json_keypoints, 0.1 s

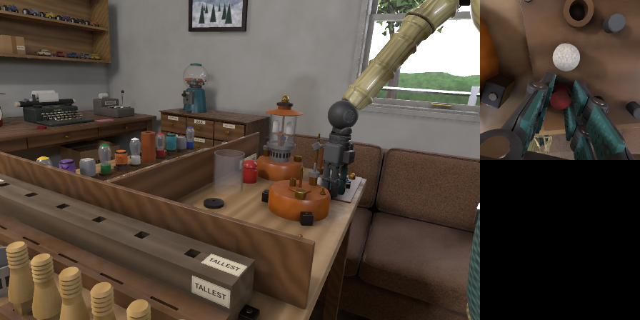R 575 -203 21, -1 0 -100, -14 -99 0, 24. Camera 170 701 358, 64 -72 -27, -74 -68 5
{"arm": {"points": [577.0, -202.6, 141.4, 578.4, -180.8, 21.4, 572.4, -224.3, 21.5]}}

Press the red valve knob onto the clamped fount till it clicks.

{"arm": {"points": [569.8, -197.9, 165.2, 569.2, -188.0, 45.2, 567.1, -207.9, 45.2]}}
